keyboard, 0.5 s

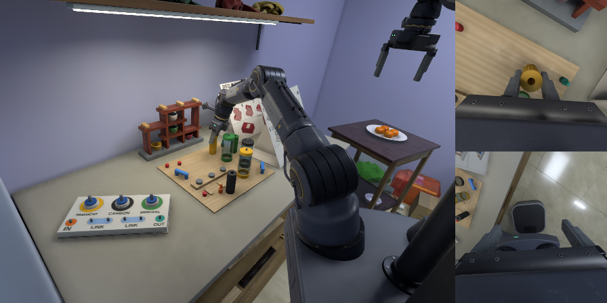R 541 117 750, 0 100 0, 99 0 -13, 110. L -25 520 995, -24 97 10, 37 0 93, 34. Base. Camera 603, 4 50 86, 100 -8 0

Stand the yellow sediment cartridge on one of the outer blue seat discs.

L> a33 r31 s37 x9
